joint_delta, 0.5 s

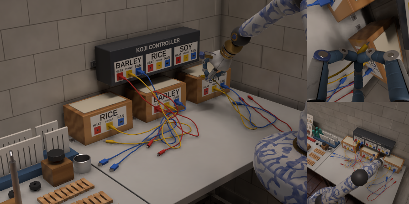R joints 46 45 34 94 -24 13 51, 679 -184 935, 62 3 -79, 44 -84 32, 1, tips 0 -10 133, 5 3 130, -8 6 133. Torso joints 534. Base. Camera -500 1107 1548, 70 -60 -38, -65 -76 -1

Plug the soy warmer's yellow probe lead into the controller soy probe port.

R375416402476541511621499t500507495i494496496m509493493 B500500500
